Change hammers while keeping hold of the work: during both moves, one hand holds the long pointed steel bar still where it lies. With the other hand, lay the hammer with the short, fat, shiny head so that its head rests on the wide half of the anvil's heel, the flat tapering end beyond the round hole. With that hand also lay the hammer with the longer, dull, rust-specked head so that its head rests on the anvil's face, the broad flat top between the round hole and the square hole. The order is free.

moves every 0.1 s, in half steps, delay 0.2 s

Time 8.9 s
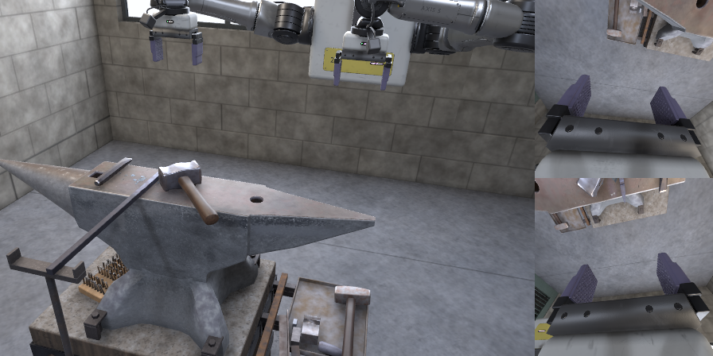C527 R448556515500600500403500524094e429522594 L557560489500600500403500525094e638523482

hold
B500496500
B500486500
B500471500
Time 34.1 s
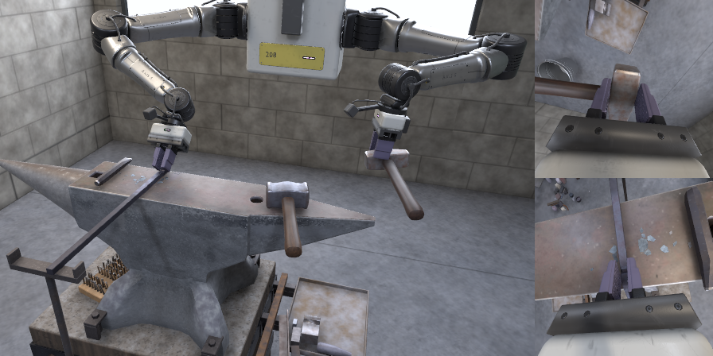C527 R438619491482571432403500525014e390548567 L574601491489599498504502600039e653546525

L388482485499506503500e408496429
L390490484499506503500e405502437
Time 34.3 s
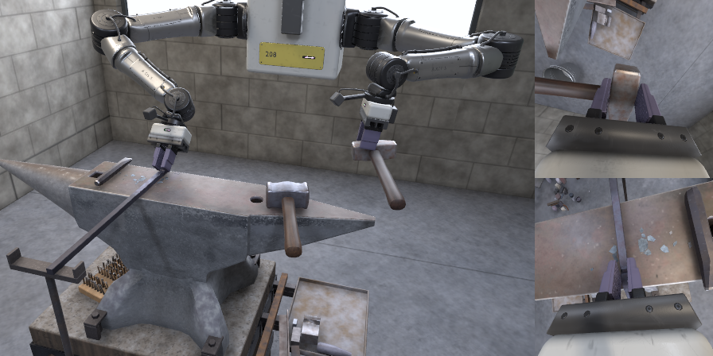C527 R438619491482571432403500525014e390548567 L564596489488599499506502600039e646545518

L390490484498506501500e399504442
L387490483498506501500e400500449
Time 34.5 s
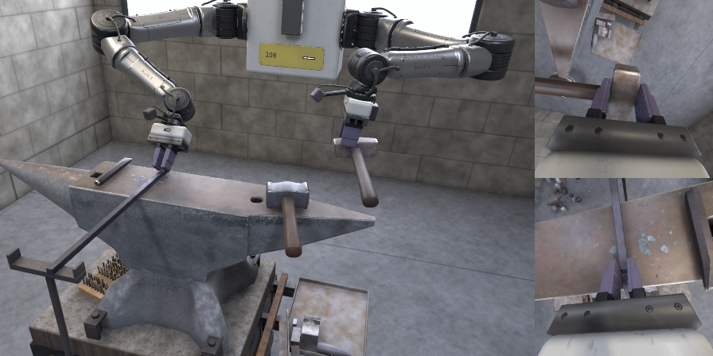C527 R438619491482571432403500525014e390548567 L554595488487599500508502600039e636545510

L387494483499506503500e400500456
L390492484499504503500e394500463
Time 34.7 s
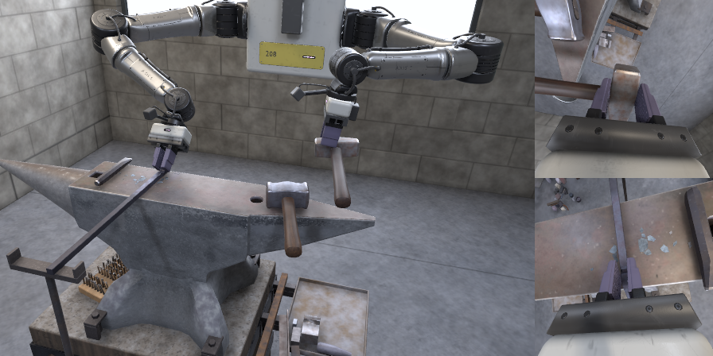C527 R438619491482571432403500525014e390548567 L540594486486599500511501599039e626545504

L390488484499504503500e394500470
L389490482499504503500e395498477
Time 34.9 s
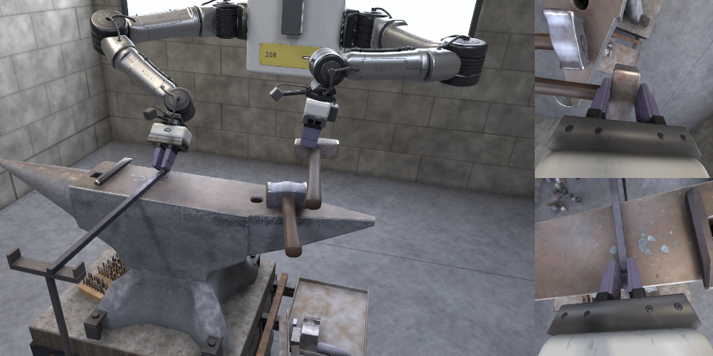C527 R438619491482571432403500525014e390548567 L527595485485599501513501599039e615546499

L389494482499506503500e391500483
L390490484e391500490
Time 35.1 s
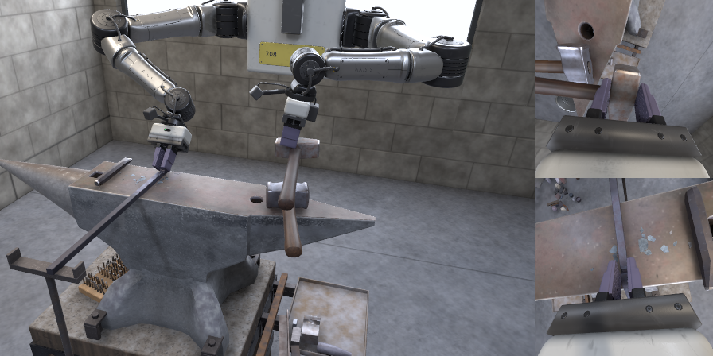C527 R438619491482571432403500525014e390548567 L515594484484599502514501599039e604546496

L388490485498504501500e390496497
L387492483499506503500e386496504
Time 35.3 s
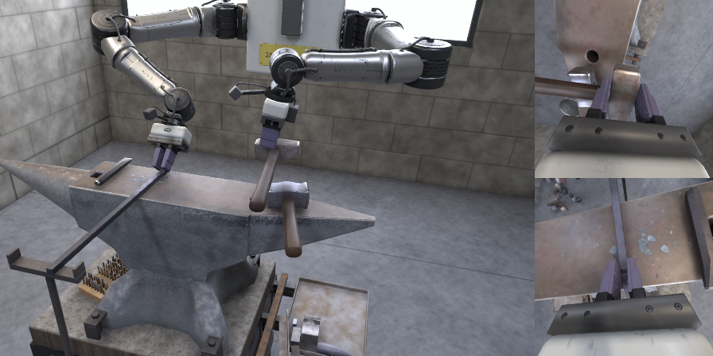C527 R438619491482571432403500525014e390548567 L506595482483598503515500599039e592547494

L389490482499506503500e388498512
L396502483497504504500e394506518
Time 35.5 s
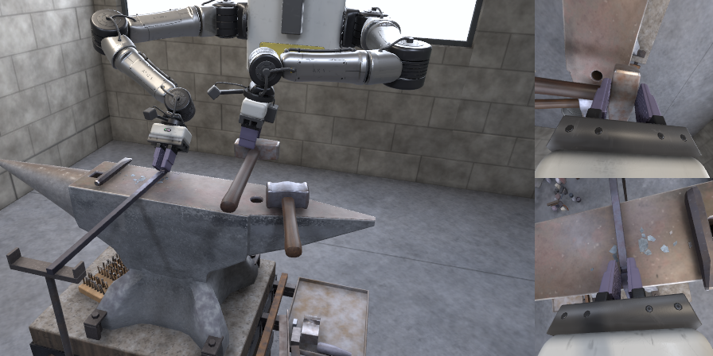C527 R438619491482571432403500526014e390548567 L491595481482598503518500598039e580547494

L408526485e401516523
L435552489498502501500e426528523
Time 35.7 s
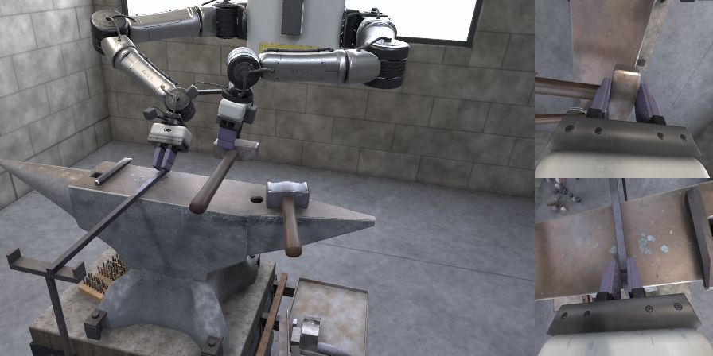C527 R438619491482571432403500526014e390548567 L479595479481598505520499598039e568548495

L471568493e461538516
L496560493e489532508
